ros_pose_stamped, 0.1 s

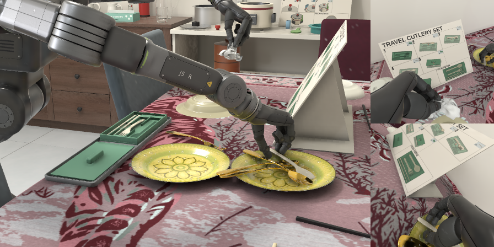R 646 -256 781, 20 11 -97, 85 47 23, 17, tips 15 29 125, 24 62 125, 6 62 125, -10 40 66, -22 39 60. L 580 152 954, -13 -41 -90, -95 30 0, 0, tips 19 -40 125, 26 -51 126, 6 -43 123, -10 -43 56, -22 -42 51. Base. Camera 479 -1302 1197, -3 95 -32, 100 3 -1
right_pose: {position: {x: 0.6464, y: -0.2558, z: 0.7811}, orientation: {x: 0.504, y: 0.856, z: 0.100, w: 0.058}}
right_gripper: {position: 0.0172}
right_thumb: {thumb_x: 0.0154, thumb_y: 0.0294, thumb_z: 0.1254}
right_index: {index_x: 0.0237, index_y: 0.0617, index_z: 0.1251}
right_middle: {middle_x: 0.0063, middle_y: 0.0615, middle_z: 0.1249}
right_ring: {ring_x: -0.0098, ring_y: 0.0401, ring_z: 0.0662}
right_little: {little_x: -0.0216, little_y: 0.0390, little_z: 0.0601}
left_pose: {position: {x: 0.5802, y: 0.1519, z: 0.9535}, orientation: {x: 0.578, y: -0.786, z: 0.131, w: 0.177}}
left_gripper: {position: 0.0000}
left_thumb: {thumb_x: 0.0187, thumb_y: -0.0397, thumb_z: 0.1253}
left_index: {index_x: 0.0256, index_y: -0.0507, index_z: 0.1259}
left_middle: {middle_x: 0.0061, middle_y: -0.0433, middle_z: 0.1235}
left_ring: {ring_x: -0.0104, ring_y: -0.0429, ring_z: 0.0561}
left_little: {little_x: -0.0219, little_y: -0.0417, little_z: 0.0510}
base: {forward: 0.0000, left: 0.0000, turn_left: 0.000}

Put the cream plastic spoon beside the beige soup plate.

right_pose: {position: {x: 0.6467, y: -0.2553, z: 0.7806}, orientation: {x: 0.505, y: 0.857, z: 0.090, w: 0.051}}
right_gripper: {position: 0.0186}
right_thumb: {thumb_x: 0.0157, thumb_y: 0.0276, thumb_z: 0.1251}
right_index: {index_x: 0.0236, index_y: 0.0616, index_z: 0.1251}
right_middle: {middle_x: 0.0062, middle_y: 0.0615, middle_z: 0.1249}
right_ring: {ring_x: -0.0098, ring_y: 0.0402, ring_z: 0.0654}
right_little: {little_x: -0.0212, little_y: 0.0398, little_z: 0.0597}
left_pose: {position: {x: 0.5801, y: 0.1518, z: 0.9536}, orientation: {x: 0.578, y: -0.786, z: 0.131, w: 0.177}}
left_thumb: {thumb_x: 0.0158, thumb_y: -0.0518, thumb_z: 0.1212}
left_index: {index_x: 0.0225, index_y: -0.0429, index_z: 0.1232}
left_middle: {middle_x: 0.0059, middle_y: -0.0428, middle_z: 0.1229}
left_ring: {ring_x: -0.0105, ring_y: -0.0430, ring_z: 0.0558}
left_little: {little_x: -0.0213, little_y: -0.0410, little_z: 0.0512}
base: {forward: 0.0000, left: -0.0001, turn_left: 0.000}
